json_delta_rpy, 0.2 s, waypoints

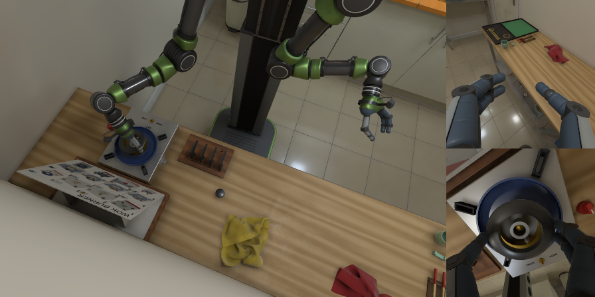R 526 -406 129, 0 -1 -100, -42 -91 1, 105, tips 0 -62 145, 12 60 146, -12 61 147. L 240 517 310, 53 63 -57, 76 -65 0, 50, tips 0 34 145, 12 -33 147, -12 -33 147. Base. Camera 866 75 1190, -38 -9 -92, -33 94 4

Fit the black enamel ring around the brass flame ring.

{"right": {"position": {"x": -2.0, "y": 5.7, "z": -16.0}, "grip": 0.72, "thumb": {"thumb_x": 0.0, "thumb_y": 13.6, "thumb_z": 1.9}, "index": {"index_x": 0.0, "index_y": -11.2, "index_z": 1.2}, "middle": {"middle_x": 0.0, "middle_y": -10.2, "middle_z": 1.2}}, "left": {"position": {"x": 0.4, "y": 0.7, "z": 0.3}, "thumb": {"thumb_x": 0.0, "thumb_y": -0.2, "thumb_z": 0.1}, "index": {"index_x": 0.0, "index_y": 0.3, "index_z": -0.5}, "middle": {"middle_x": 0.0, "middle_y": 0.3, "middle_z": -0.5}}, "base": {"forward": -0.1, "left": -0.2, "turn_left": 0.0}}
